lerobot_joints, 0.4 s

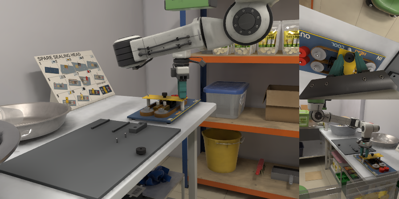R joints -4 78 87 99 -79 -94 -123, 648 -335 87, 0 0 -100, -49 87 0, 36. Torso joints 316. Base. Camera 206 779 348, 46 -86 -23, -88 -47 -4
{"j1.pos": -4.5, "j2.pos": 78.2, "j3.pos": 87.3, "j4.pos": 98.7, "j5.pos": -78.7, "j6.pos": -94.5, "j7.pos": -123.1, "grip.pos": 38, "t1.pos": 316.1, "forward.pos": 0.0, "left.pos": 0.0, "turn_left.pos": 0.0}

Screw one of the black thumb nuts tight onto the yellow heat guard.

{"j1.pos": -4.5, "j2.pos": 75.5, "j3.pos": 84.6, "j4.pos": 98.8, "j5.pos": -76.5, "j6.pos": -97.5, "j7.pos": -165.1, "grip.pos": 22, "t1.pos": 316.1, "forward.pos": 0.0, "left.pos": 0.0, "turn_left.pos": 0.0}
